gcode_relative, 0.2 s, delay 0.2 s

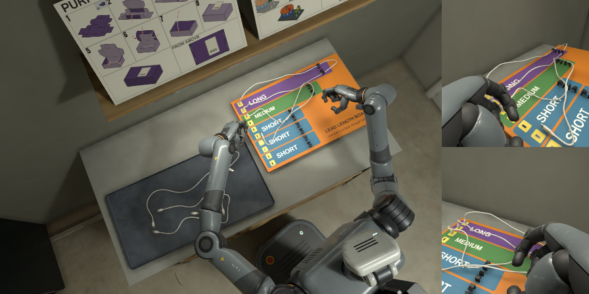R 494 -425 178, 9 49 -87, 98 -18 0, 13, tips 17 26 107, 26 67 109, 6 44 75, -13 40 67. L 629 -96 115, -39 -41 -83, -71 70 -1, 9, tips 17 -28 107, 26 -64 109, 6 -44 75, -13 -40 66. Base. Camera 286 218 1508, 25 -14 -96, -63 -77 -5

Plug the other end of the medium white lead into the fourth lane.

T1 G91 G1 X0.4 Y0.4 Z-0.2 A0.0 B0.0 C0.0 S13.1
T2 G91 G1 X-1.8 Y-14.6 Z-0.9 A3.6 B-7.9 C-10.4 S9.7
